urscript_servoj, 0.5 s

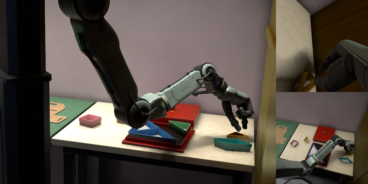R joints -7 22 90 -24 -70 -7, 743 -4 63, 11 -44 -89, 99 10 8, 5, tips 20 39 149, 21 74 150, 8 52 89, -13 48 80. Torso joints 600. Base. Camera -432 -1163 609, 50 83 -26, 86 -51 4
servoj([-0.1286, 0.3918, 1.5676, -0.4107, -1.2217, -0.1187])
rq_move(244)
set_thumb([0.020, 0.039, 0.149])
set_index([0.021, 0.074, 0.150])
set_middle([0.008, 0.052, 0.089])
set_ring([-0.013, 0.048, 0.080])
set_torso([0.600])
set_base([0.000, 0.000, 0.0000])

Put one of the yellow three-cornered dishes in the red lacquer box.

servoj([-0.1296, 0.3748, 1.5491, -0.4167, -1.1770, -0.0967])
rq_move(255)
set_thumb([0.020, 0.043, 0.149])
set_index([0.022, 0.068, 0.150])
